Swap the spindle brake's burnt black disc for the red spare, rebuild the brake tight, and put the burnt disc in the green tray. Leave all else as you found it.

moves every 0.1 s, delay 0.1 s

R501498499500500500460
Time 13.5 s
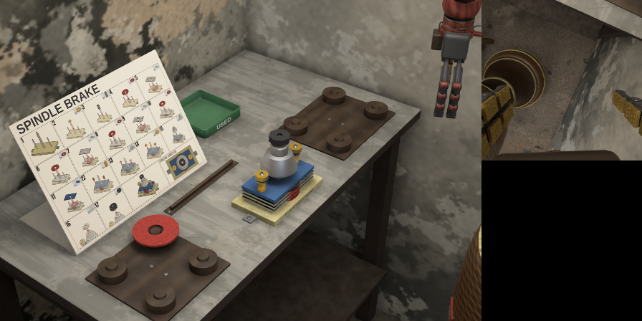C536 R613717607500600500522500598132e632578531

R498498496500503500460
R494498492500507500460
R486497484500514500500
R478496477500522500500
R470496469500530501460
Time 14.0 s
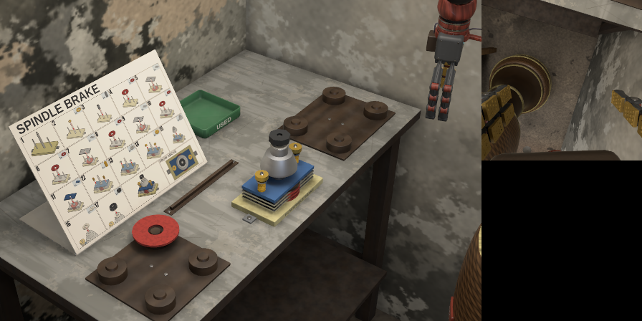C536 R609717602501600500537500593128e631577529

R464496463500536501460
R462496460500539501460
R461495460499540501460
R461495460499540501460
R461496460499540501500
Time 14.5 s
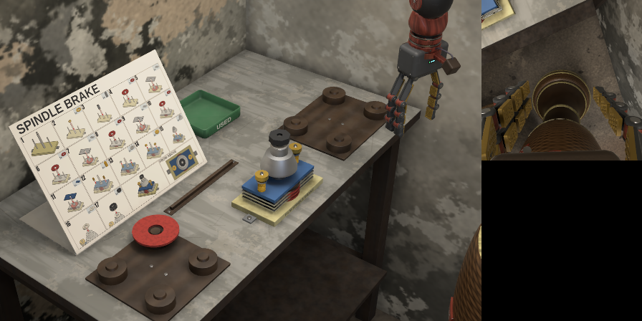C536 R589715582501600500588499548085e628574517

R461496460499539501500
R461495460499539502500
R461495460499540502500
R461495460499540501500
R461495460499540501500
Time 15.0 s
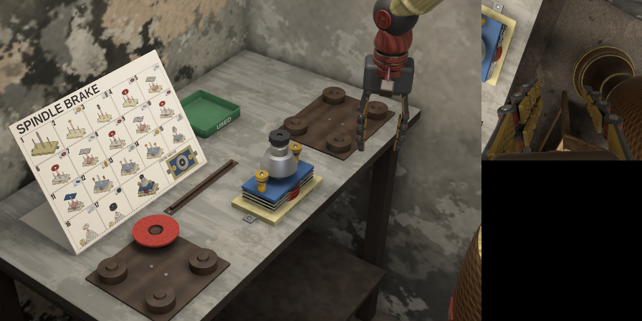C536 R569714561501600501597500477059e624573508

R460495460499540501500
R463496463499538501500
R468496467499533501500
R476497475499525502500
R485497484499517502500
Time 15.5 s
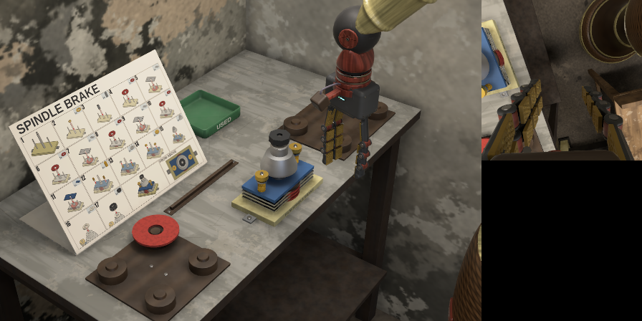C536 R550712542501600501562500421059e619573504

R493498492499509501500
hold
R500499500
hold
hold
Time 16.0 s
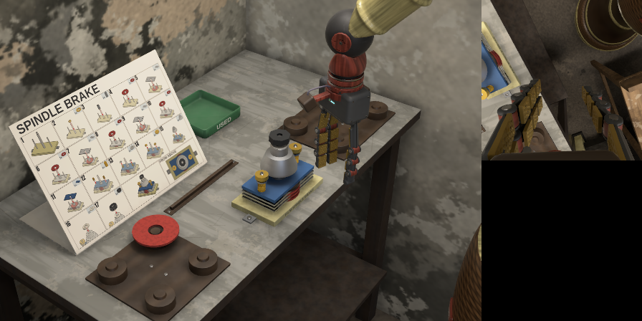C536 R547712539500600501552500415059e617573503

hold
hold
R502498500
R502497500
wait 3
B502497500
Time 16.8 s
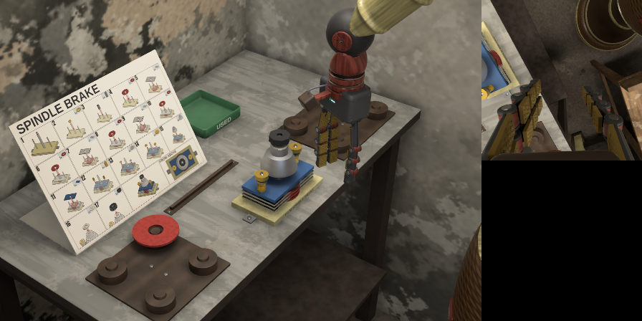C536 R547712539500600500552500415059e617573503

B509490500
R501499501 B517479500
B525470500
B532462500
B537456500
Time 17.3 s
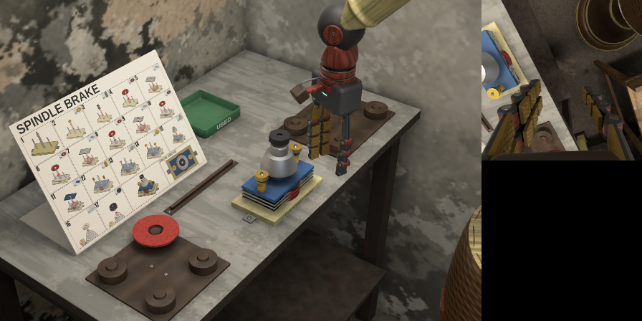C536 R543711547500600501552501415059e612573512

B539453500
B539453500
B537456500
B534461501
B528467501
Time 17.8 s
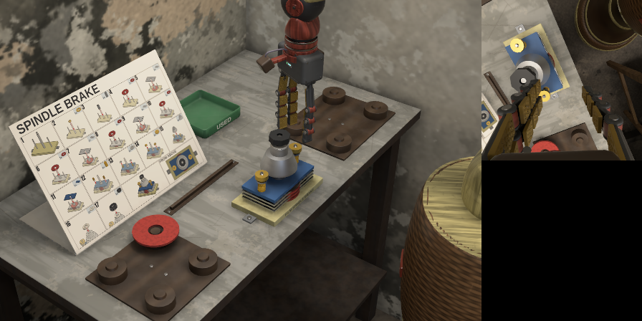C536 R528712576500600500552500415059e599573539

B520476500
B511486500
hold
hold
hold
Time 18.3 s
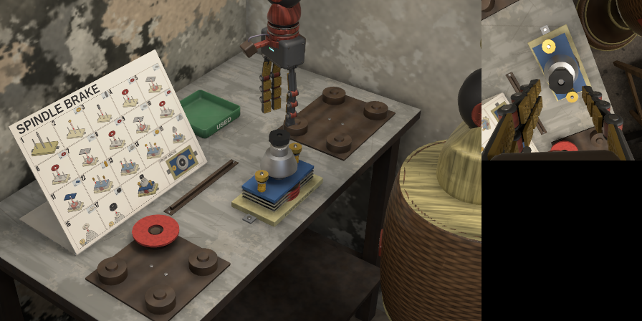C536 R521712588500600500553500415059e593573552

hold
hold
R499503504500501500500
R499506505499501499500
R499514504499501499500
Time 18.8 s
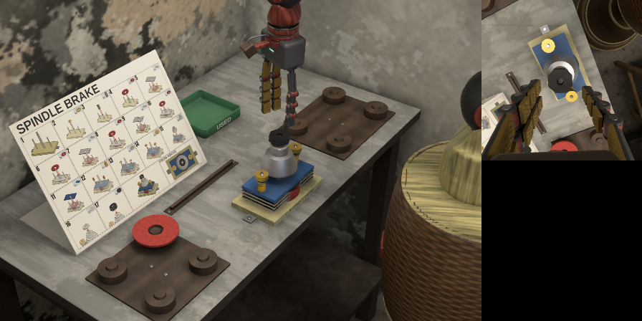C536 R521712588500600500552500415059e591573552

R500521502
R501525500
R501524500501500501500
R502520500
R502514500
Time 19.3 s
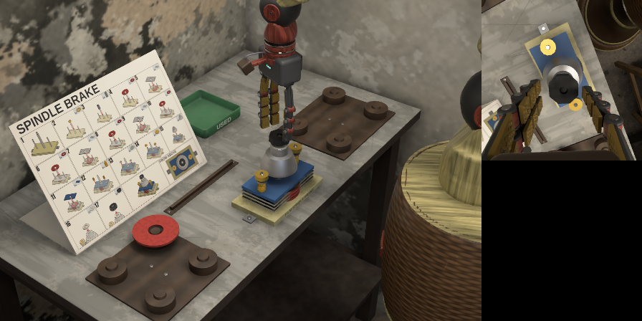C536 R521723589501600500551499414059e583577557

R501506500
R501501499
hold
R501498500500500500475
hold
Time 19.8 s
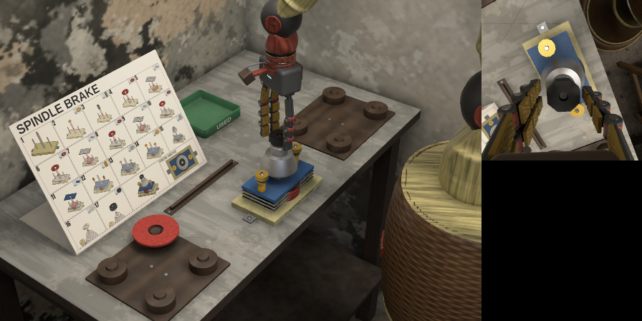C536 R521728589501600500551500414059e581579558

R501499500
hold
hold
hold
hold
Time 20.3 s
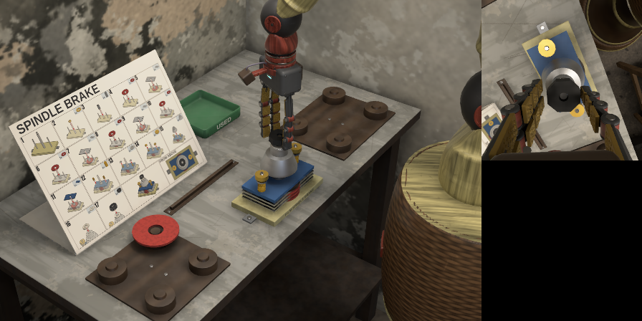C536 R521728589501600500551500414050e581579558

hold
hold
hold
hold
hold
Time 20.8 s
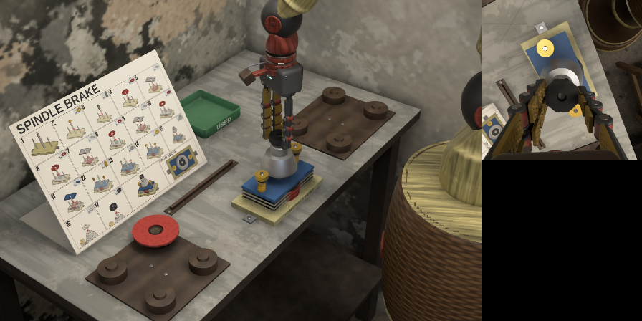C536 R521728589501600500551499414043e581579558

hold
hold
R500498502500477501500
R500498502500454501500
R500498502500444501500
R500498502500443501500
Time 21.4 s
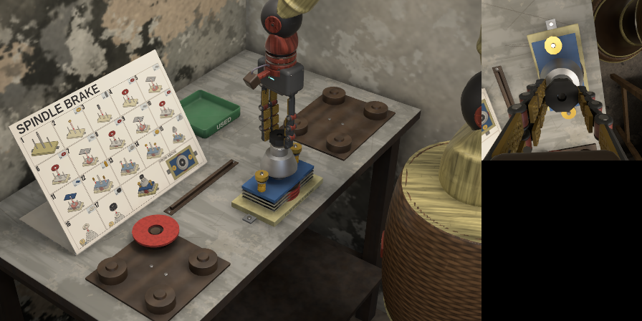C536 R521728589501600500576499435043e581579558

R499498502500443501500
R499498502499443501500
R499498502499443501500
R499498503499443501500
R499498503500442501500
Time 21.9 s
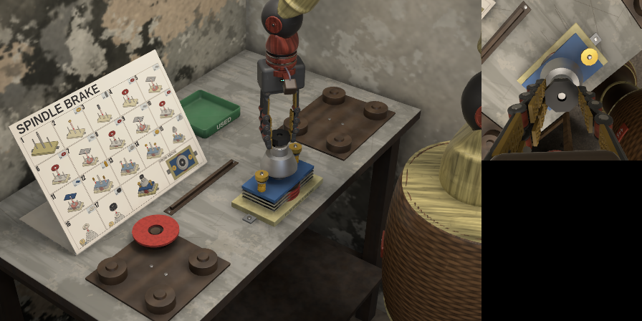C536 R521728589501600500595499533043e581579558

R499498502500442501500
R499498502500443501500
R498498502499443500500
R498498502499443500500
R498498502499443501500
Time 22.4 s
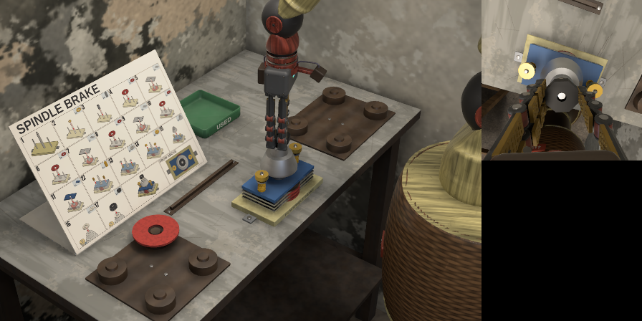C536 R521728589501600500519500598043e581579558

R498498502499443501500
R498498502499443501500
R498498502499443501500
R498498501499443500500
R498498501499443500500
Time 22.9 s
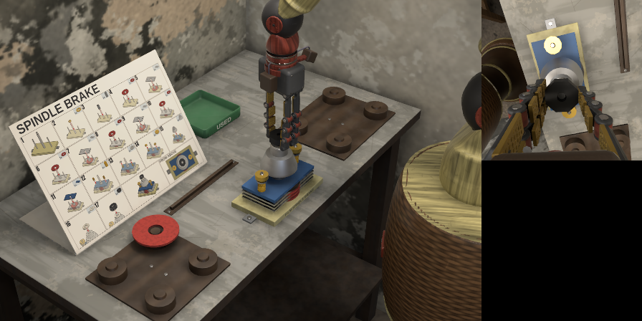C536 R521727589501600501425500566043e581579557

R499498501499443500500
R499498501499443500500
R499498501499443500516
R499498501499443499500
R499498501499450499500
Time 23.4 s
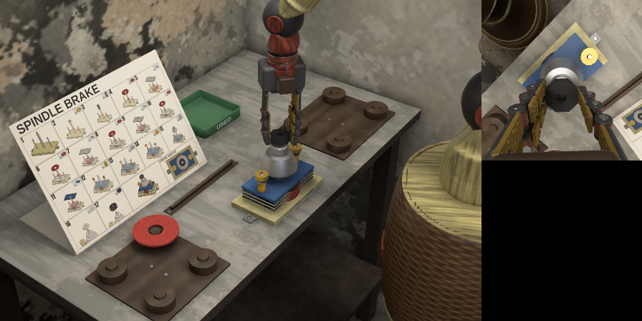C536 R521727589500600501405500468043e582579557

R499498501499490500500
R500499500500534500500
R502499499500556499500
R503498499500560500500
R502498500500560500500
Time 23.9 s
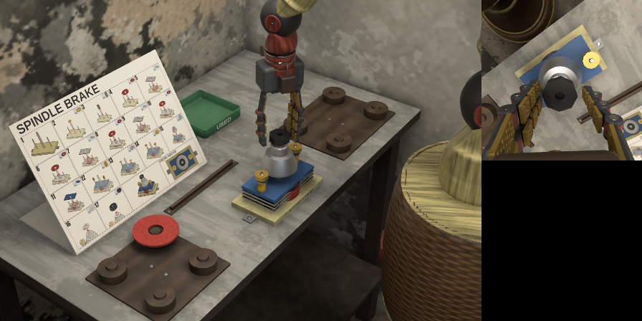C536 R520727589501600500404501474059e581579558

R501499500500560500500
R500499500500560500500
R501499500500560500500
R502498500500560500500
R502498500500560500500
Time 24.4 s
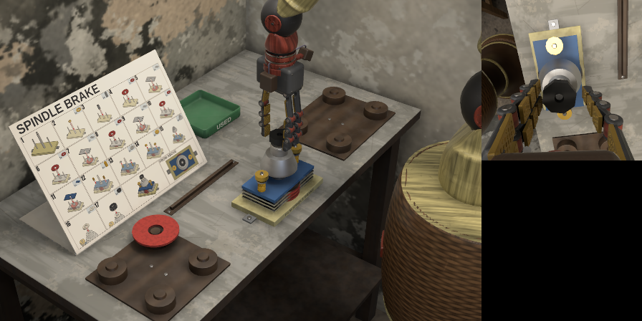C536 R521727589500600500434500575059e582579558

R501499500500560500500
R501499500500560500500
R501499500500560500500
R501498500500560500500
R501498500500560500500
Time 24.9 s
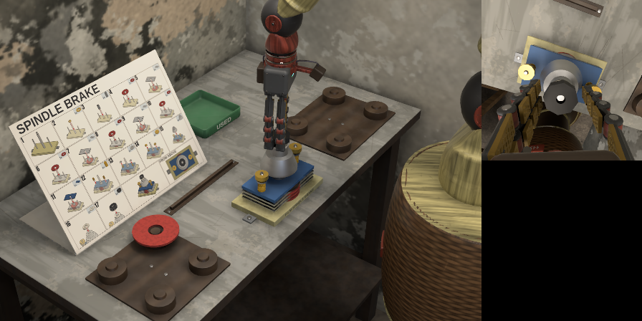C536 R521727589500600500538500593059e582579557

R501498500500560500500
R501499499500560500500
R501499499500559500500
R501499500500559500500
R501498500500560500500
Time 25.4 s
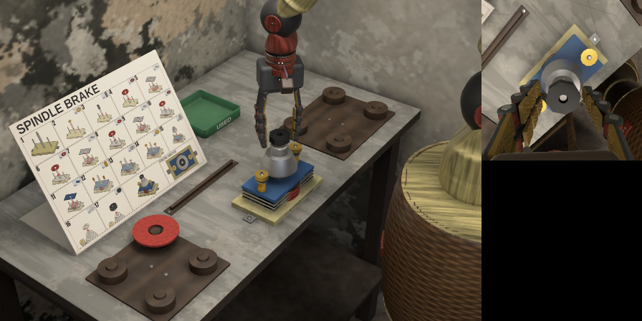C536 R521727589501600500600499507059e582579557

R501498500500560500500
R501498500500560501500
R501499500500560501500
R501499499500560500475
R501499500500560500500
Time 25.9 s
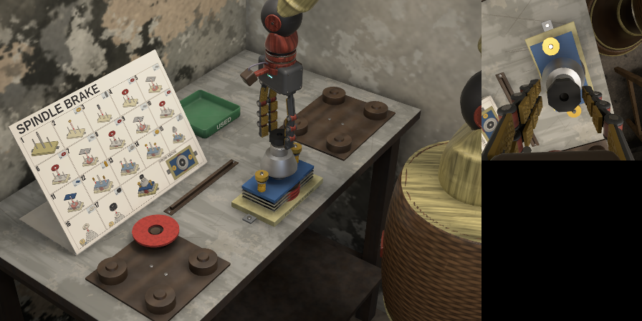C536 R521727589500600500551500414059e582579558

R501498500500556500500
R501498500500535500500
R501498500500513500500
hold
hold
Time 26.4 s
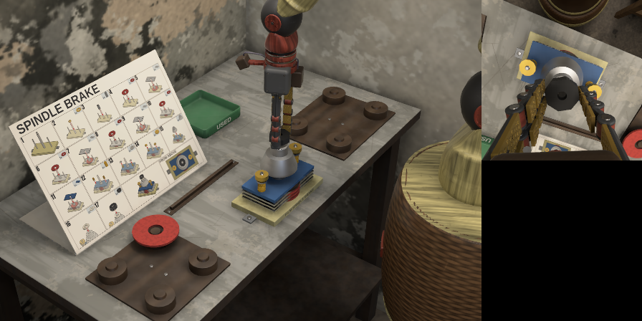C536 R521727589500600499477499403045e582579558

hold
hold
R501499501501475500500
R501499501501450500500
R501499501500440500500e495499502
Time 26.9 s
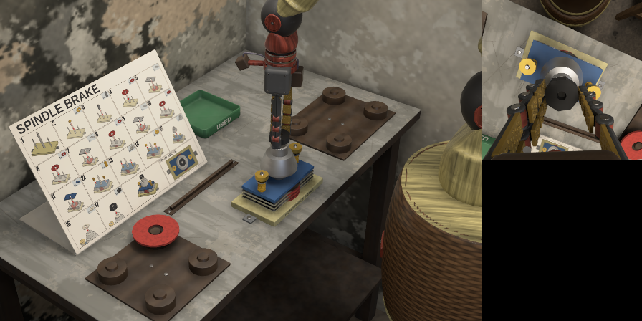C536 R521727589500600499490499401044e582579558

R501499502500439500500
R501499502500439500500
R501499503500439501500
R501499503500439501500
R500499504500438500500
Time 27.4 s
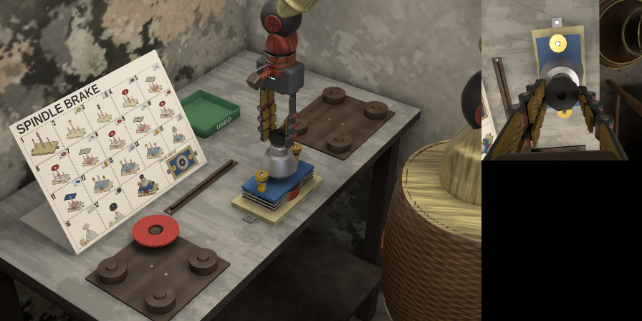C536 R521727588501600500584499446044e581579558

R500499504500438500500
R499499503500439500500
R499499502500439501500
R499499502500439501500
R499499502500439501500
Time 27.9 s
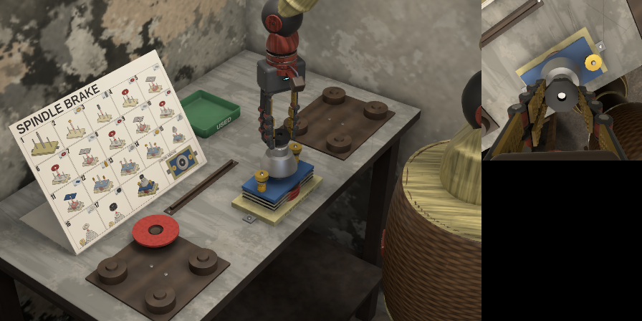C536 R521727589501600500586499551043e581579558

R499499502500439501500
R498499502500439501500
R498499502500439501500
R498499502499439501500
R498499502499439501500
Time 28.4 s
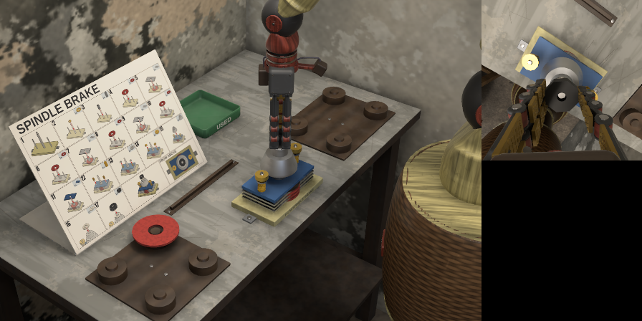C536 R521727589501600500492500600043e582579557

R498499502499439501500
R498499501499439501500
R498499501499439500500
R499499501499439500500
R499499501499439500500
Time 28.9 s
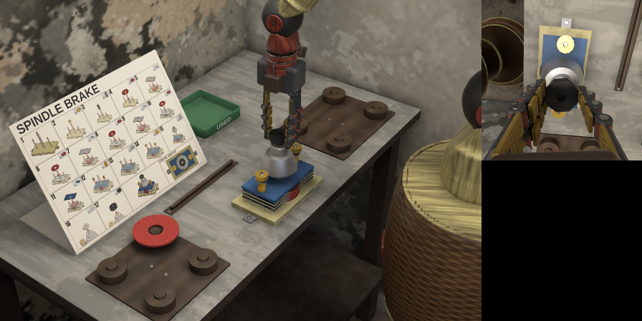C536 R521727589501600501404501527043e582579557

R499499501499438500516
R499499501499438500500
R499499501499447500500
R500499501499489500500
R502498500500533500500
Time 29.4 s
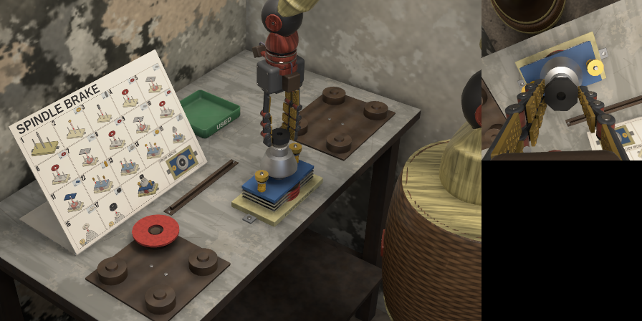C536 R520727589500600500425500434054e582579558

R502498499500555500500
R502498499500560500500
R501498500500561500500
R500499500500560500500
R500499500500560500500
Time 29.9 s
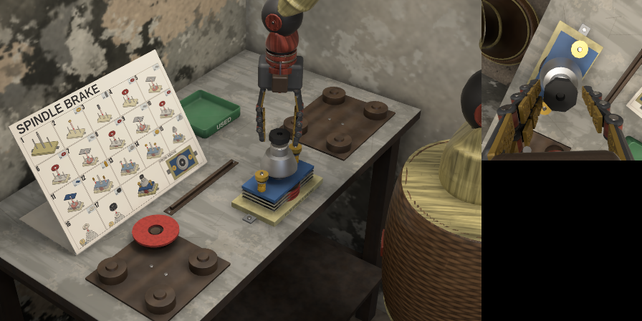C536 R521727589500600500402500519059e582579557

R501499500500560499500
R501498500500560500500
R501498500500560500500
R502498500500560500500
R501499500500560500500
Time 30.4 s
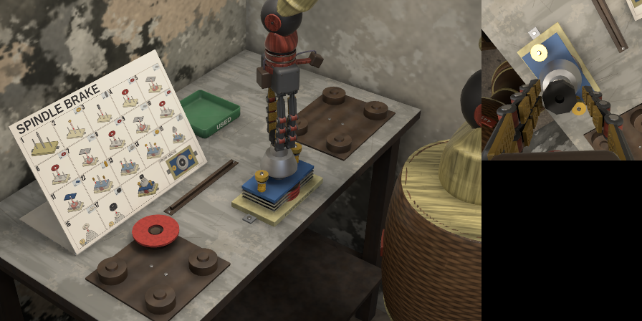C536 R521727589500600500473500596059e582579557

R501499500500560500500
R501499500500559500500
R501498500500559500500
R501498499500560500500
R501498499500560500500
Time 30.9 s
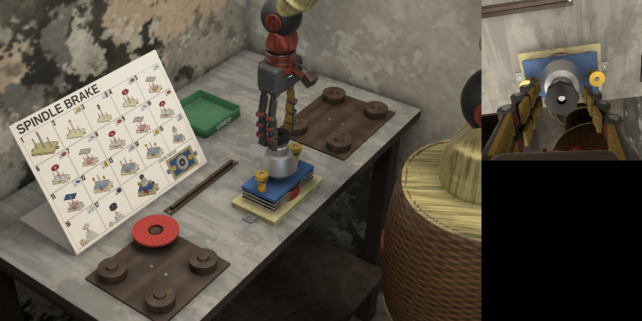C536 R521727589501600500574500567059e582579557

R501499500500560500500
R501499500500560500500
R501499500500560500500
R502498500500560500500
R502498500500560500500
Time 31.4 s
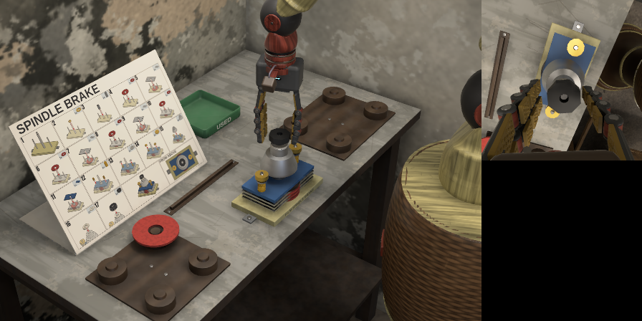C536 R521727589501600500593499463059e582579558

R501498499500560500500
R501499499500560500474
R501499500500560500500
R501499500501555500500
R501498500501535500500
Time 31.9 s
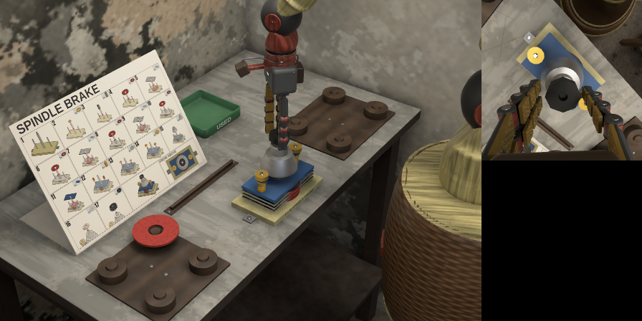C536 R521727589501600499497499400058e582579557

R501498500500513500500
hold
hold
hold
hold
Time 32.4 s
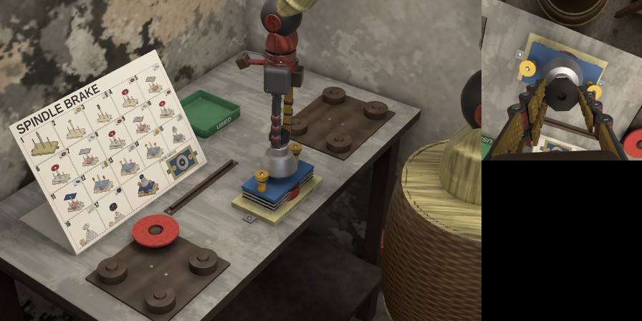C536 R521727589501600500476500403043e582579557

R501499501500475500500
R501499501500450500500
R501499501500440501500
R501499502500439501500
R501499502500439500500
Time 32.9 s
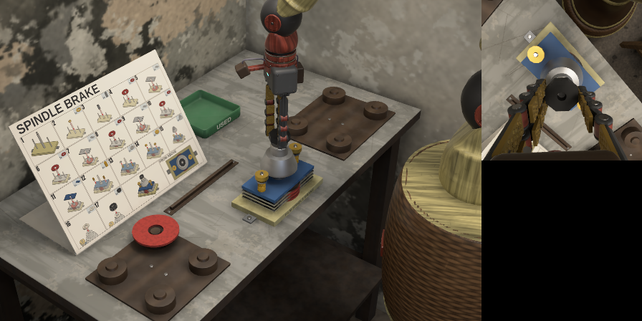C536 R521727589501600500542500409043e582579557

R501499502500439500500
R500499503499438501500
R500499503499438500500
R500499503500439500500
R499499503500439500500
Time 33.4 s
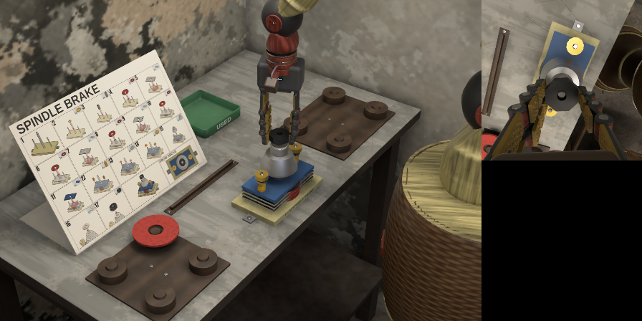C536 R521727588501600500599499487043e582579557

R499499503500439500500
R499499503500439500500
R498499503500438500500
R498499503500438500500
R498499503500439500500
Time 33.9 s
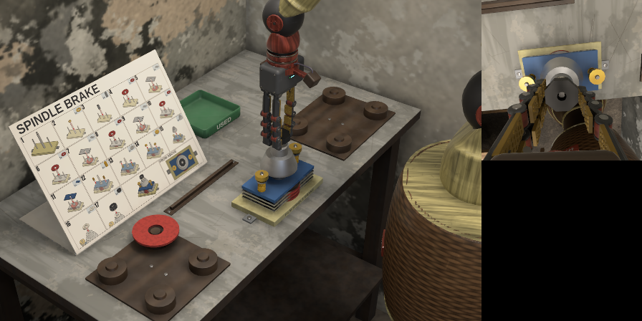C536 R522727589501600500555500583043e582579557

R497499503500439500500
R497499502500439500500
R497499502500439500500
R497499501500439500500
R497499501500438500500
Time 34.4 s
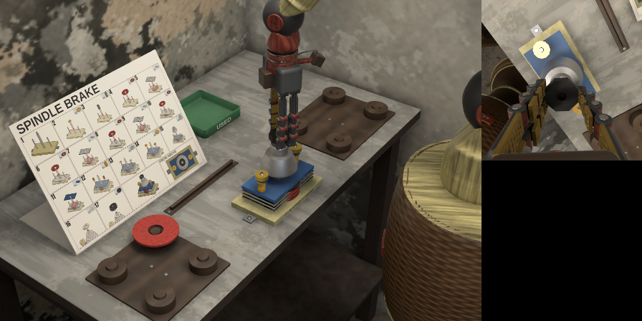C536 R522727589501600500441500581043e582579557

R498499501500438500500
R498499501500439500500
R498499500500439500500
R499499500500439500516
R499499500500439500500
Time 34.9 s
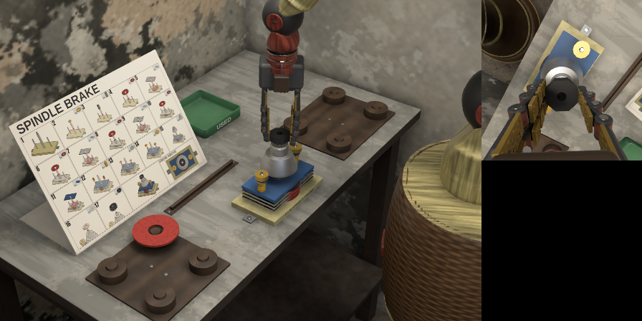C536 R521727589500600500400500493043e582579557

R499499500500447500500
R500499500500488500500
R501498500500533500500
R502498500500555500500
R502498499500560500500
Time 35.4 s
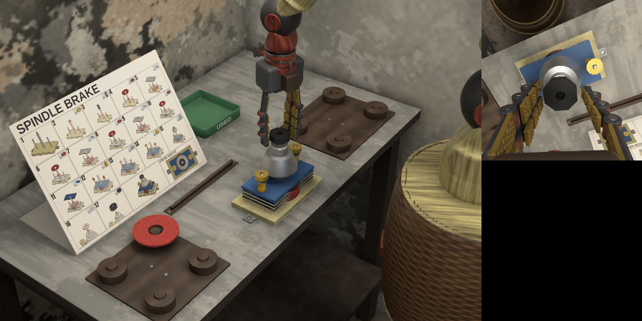C536 R520727589501600500412501453059e582579557

R502499499500560500500
R501499500500560500500
R501499500500560500500
R501498500500560500500
R501498500500560500500
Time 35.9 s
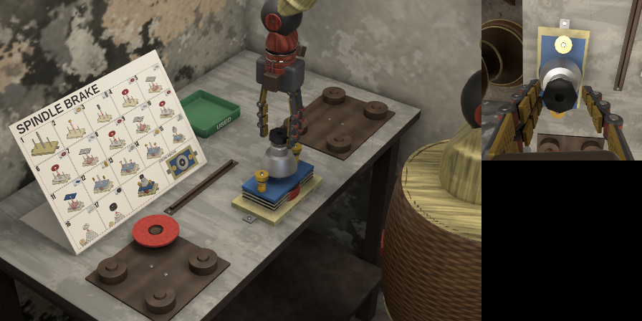C536 R521727589501600500419500558059e582579557

R501498500500560500500
R501499500500560500500
R501499500500560500500
R501499500500560500500
R501498500500560500500
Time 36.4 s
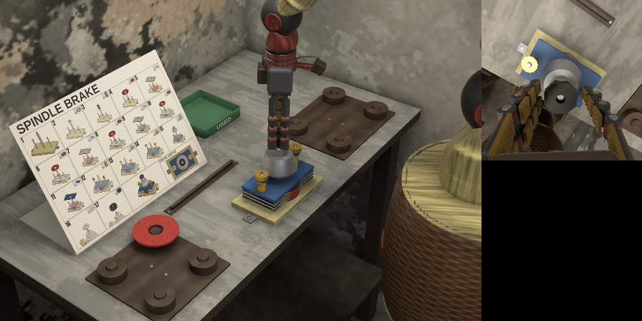C536 R521727589501600500516500599059e582579557

R501498500500560500500
R501499500500560500500
R501499500500559500500
R501499500500559500500
R501498499500560500500
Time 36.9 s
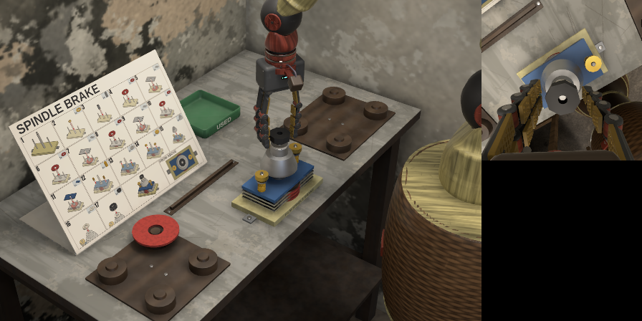C536 R521727589501600500596499529059e582579557

R501498499500560500500
R501498500500560500500
R501499500500560500500
R501499500500560500500
R501499500500560500475
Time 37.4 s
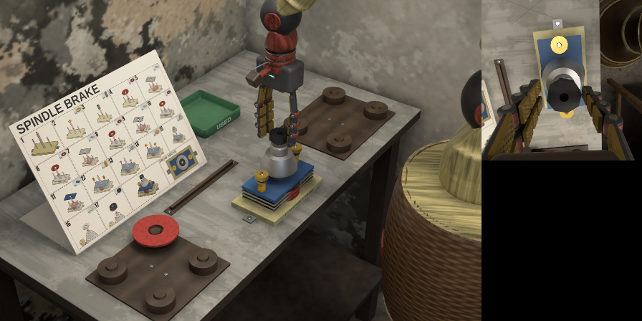C536 R521727589501600500569499427059e582579557

R501498500501560500500
R501498500501556500500
R501499499500535500500
R501499499500513500500
hold
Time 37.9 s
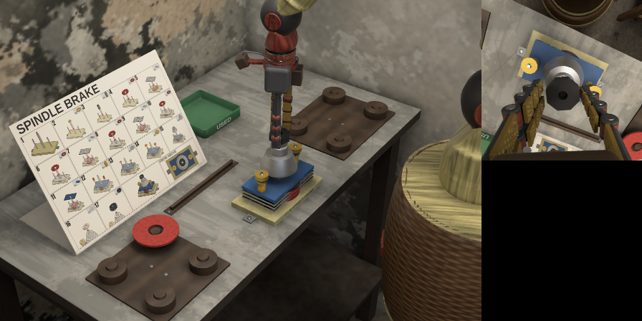C536 R521727589501600500479500402049e582579557

hold
hold
hold
R501499501500475500500
R501499501500450500500
